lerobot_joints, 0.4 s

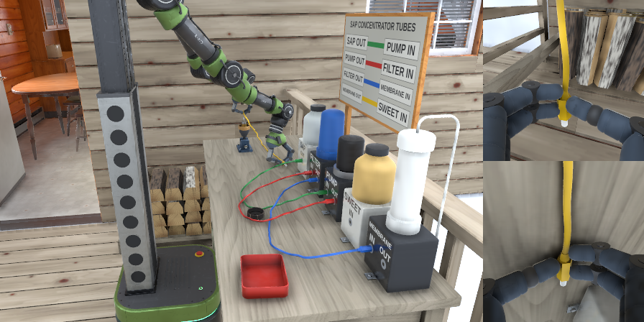R joints -28 36 27 -4 -92 22, 551 -22 0, 28 -19 -94, 94 23 23, 8, tips 0 -12 126, 12 13 130, -12 12 130. L joints 43 27 56 -26 -93 -38, 464 641 70, 25 23 -94, -97 5 -25, 4, tips 0 11 126, 12 -9 130, -12 -10 132. Torso joints 756. Base. Camera 182 -1537 621, 11 93 -36, 99 -13 -2
{"right_j1.pos": -28.3, "right_j2.pos": 35.9, "right_j3.pos": 27.2, "right_j4.pos": -4.1, "right_j5.pos": -92.1, "right_j6.pos": 22.0, "right_grip.pos": 6, "right_thumb_x.pos": 0.0, "right_thumb_y.pos": -12.3, "right_thumb_z.pos": 125.6, "right_index_x.pos": 11.5, "right_index_y.pos": 13.3, "right_index_z.pos": 129.8, "right_middle_x.pos": -11.5, "right_middle_y.pos": 12.3, "right_middle_z.pos": 130.2, "left_j1.pos": 42.6, "left_j2.pos": 26.6, "left_j3.pos": 56.1, "left_j4.pos": -26.4, "left_j5.pos": -93.3, "left_j6.pos": -38.2, "left_grip.pos": 3, "left_thumb_x.pos": 0.0, "left_thumb_y.pos": 11.0, "left_thumb_z.pos": 126.4, "left_index_x.pos": 11.5, "left_index_y.pos": -9.3, "left_index_z.pos": 130.4, "left_middle_x.pos": -11.5, "left_middle_y.pos": -10.1, "left_middle_z.pos": 131.5, "t1.pos": 755.7, "forward.pos": 0.0, "left.pos": 0.0, "turn_left.pos": 0.0}

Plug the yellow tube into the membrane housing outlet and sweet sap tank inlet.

{"right_j1.pos": -28.4, "right_j2.pos": 21.8, "right_j3.pos": 58.9, "right_j4.pos": -7.8, "right_j5.pos": -104.6, "right_j6.pos": 17.9, "right_grip.pos": 0, "right_thumb_x.pos": 0.0, "right_thumb_y.pos": -10.8, "right_thumb_z.pos": 127.0, "right_index_x.pos": 11.5, "right_index_y.pos": 9.9, "right_index_z.pos": 128.7, "right_middle_x.pos": -11.5, "right_middle_y.pos": 7.9, "right_middle_z.pos": 129.1, "left_j1.pos": 41.2, "left_j2.pos": 23.1, "left_j3.pos": 64.8, "left_j4.pos": -26.5, "left_j5.pos": -96.4, "left_j6.pos": -39.5, "left_grip.pos": 0, "left_thumb_x.pos": 0.0, "left_thumb_y.pos": -4.0, "left_thumb_z.pos": 116.4, "left_index_x.pos": 11.5, "left_index_y.pos": 4.6, "left_index_z.pos": 121.4, "left_middle_x.pos": -11.5, "left_middle_y.pos": 5.9, "left_middle_z.pos": 120.5, "t1.pos": 755.6, "forward.pos": -0.1, "left.pos": 0.0, "turn_left.pos": 0.0}
